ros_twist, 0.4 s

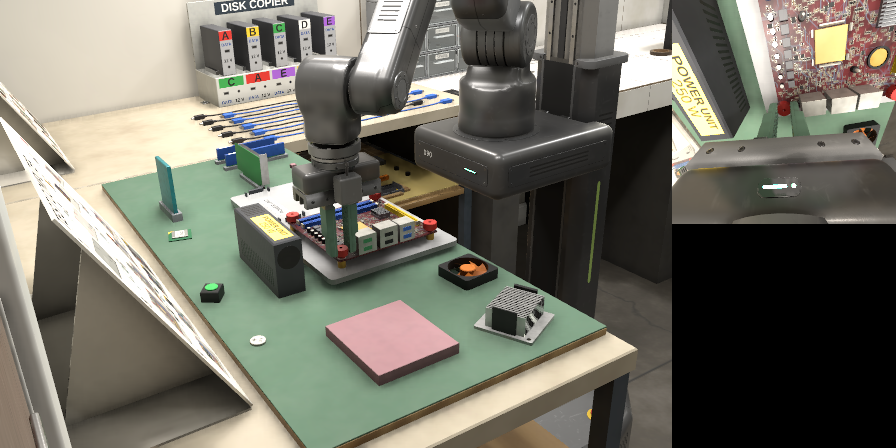R 546 229 61, 0 0 -100, -100 7 0, 17. Base. Camera 967 996 483, -43 -80 -41, -87 50 -6

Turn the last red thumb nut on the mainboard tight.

twist: {linear: {x: 0.000, y: 0.000, z: 0.000}, angular: {x: 0.00, y: 0.00, z: -1.59}}
gripper: {position: 0.032}
cmd_vel: {linear: {x: 0.000, y: 0.000}, angular: {z: 0.000}}
